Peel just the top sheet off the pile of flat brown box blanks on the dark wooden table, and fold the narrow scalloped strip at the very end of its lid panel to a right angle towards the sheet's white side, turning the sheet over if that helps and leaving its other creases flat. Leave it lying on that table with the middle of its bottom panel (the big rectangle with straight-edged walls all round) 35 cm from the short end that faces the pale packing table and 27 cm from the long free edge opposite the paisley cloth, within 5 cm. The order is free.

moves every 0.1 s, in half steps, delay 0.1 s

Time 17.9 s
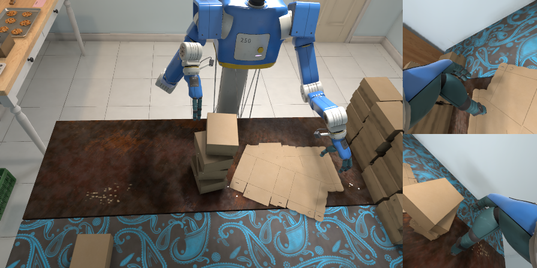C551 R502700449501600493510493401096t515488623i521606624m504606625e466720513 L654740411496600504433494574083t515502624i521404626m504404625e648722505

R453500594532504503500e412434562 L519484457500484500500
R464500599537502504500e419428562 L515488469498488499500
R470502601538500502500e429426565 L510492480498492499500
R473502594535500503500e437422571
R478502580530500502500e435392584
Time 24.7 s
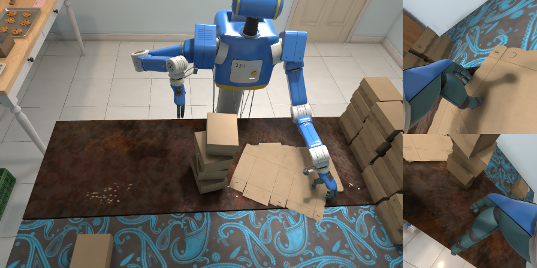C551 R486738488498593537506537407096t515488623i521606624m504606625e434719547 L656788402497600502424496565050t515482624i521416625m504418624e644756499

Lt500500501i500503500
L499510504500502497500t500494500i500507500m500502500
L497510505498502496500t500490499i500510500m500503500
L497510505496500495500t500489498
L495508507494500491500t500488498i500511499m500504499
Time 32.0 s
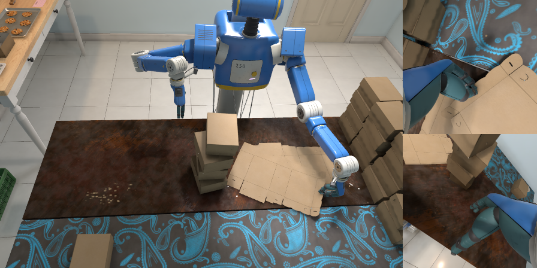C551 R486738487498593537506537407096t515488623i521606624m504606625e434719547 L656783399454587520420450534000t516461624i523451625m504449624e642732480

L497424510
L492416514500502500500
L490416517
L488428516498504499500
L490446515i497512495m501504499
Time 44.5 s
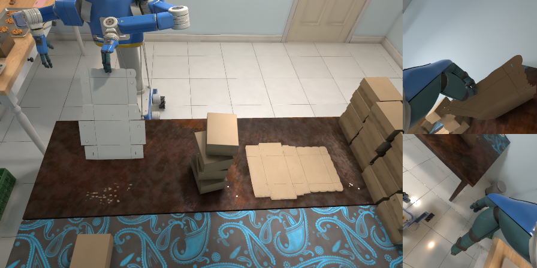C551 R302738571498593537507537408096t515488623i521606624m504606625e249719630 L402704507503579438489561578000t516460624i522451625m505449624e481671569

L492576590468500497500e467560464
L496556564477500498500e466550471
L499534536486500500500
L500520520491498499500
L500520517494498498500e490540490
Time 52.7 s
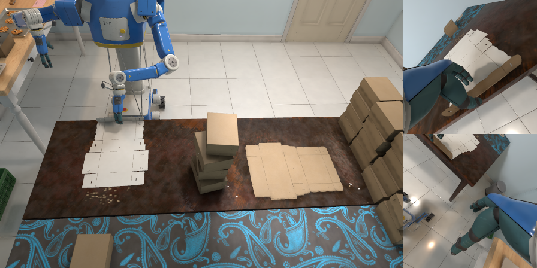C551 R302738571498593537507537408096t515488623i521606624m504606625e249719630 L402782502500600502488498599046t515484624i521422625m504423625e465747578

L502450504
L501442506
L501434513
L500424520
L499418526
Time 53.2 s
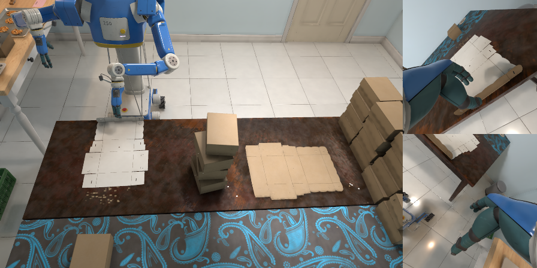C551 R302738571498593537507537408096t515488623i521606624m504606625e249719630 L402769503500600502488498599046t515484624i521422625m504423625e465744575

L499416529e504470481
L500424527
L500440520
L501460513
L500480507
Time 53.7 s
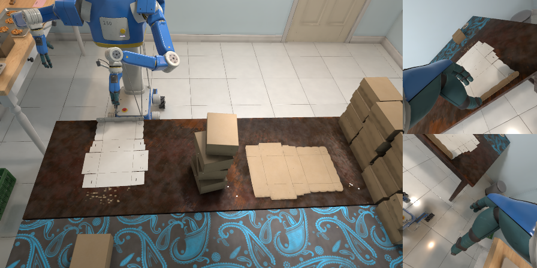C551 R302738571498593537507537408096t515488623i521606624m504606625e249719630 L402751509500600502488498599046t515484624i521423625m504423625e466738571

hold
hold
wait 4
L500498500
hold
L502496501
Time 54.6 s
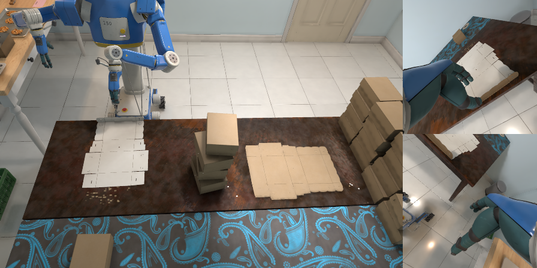C551 R302738571498593537507537408096t515488623i521606624m504606625e249719630 L402750509500600502488498599046t515484624i521423625m504423625e465737570

hold
hold
hold
hold
hold
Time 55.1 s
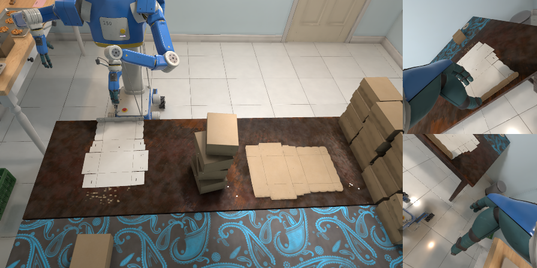C551 R302738571498593537507537408096t515488623i521606624m504606625e249719630 L402750509500600502488498599046t515484624i521423625m504423625e465737570

hold
hold
hold
hold
hold
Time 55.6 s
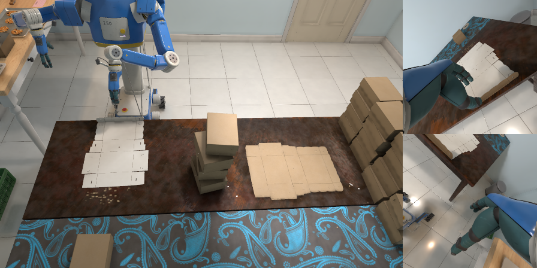C551 R302738571498593537507537408096t515488623i521606624m504606625e249719630 L402750509500600502488498599046t515484624i521423625m504423625e465737570

done
